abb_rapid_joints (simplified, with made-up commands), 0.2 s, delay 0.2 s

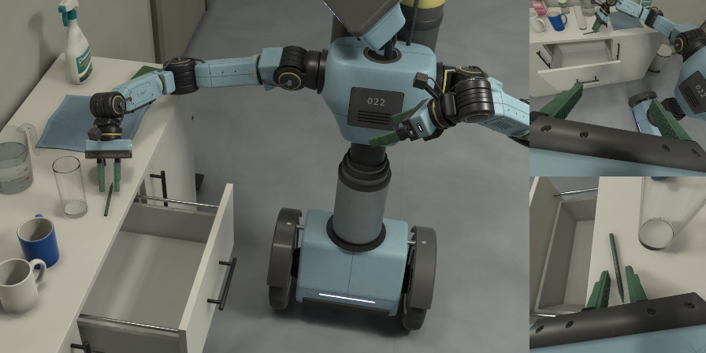R joints -11 78 29 79 -86 70 -31, 431 -644 821, 62 14 -77, 21 -98 -1, 26. L joints 108 24 -67 67 -43 90 -53, 446 23 1115, -24 -75 -62, -92 38 -10, 110. Torso joints 78. Camera 1694 -43 2023, -75 -12 -65, -17 98 2
T_ROB_R: MoveAbsJ [-11.5,77.7,29.1,78.6,-85.8,70.0,-30.7], v10, fine, tool0;
T_ROB_R: g_MoveTo 25.9;
T_ROB_L: MoveAbsJ [107.6,23.7,-67.4,67.3,-42.9,90.5,-53.3], v10, fine, tool0;
T_ROB_L: g_MoveTo 110.0;
Set_torso [77.7];

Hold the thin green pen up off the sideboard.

T_ROB_R: MoveAbsJ [-11.5,77.1,28.3,78.5,-85.9,69.1,-31.1], v30, fine, tool0;
T_ROB_L: MoveAbsJ [107.6,23.7,-67.4,67.2,-42.9,90.5,-53.3], v10, fine, tool0;
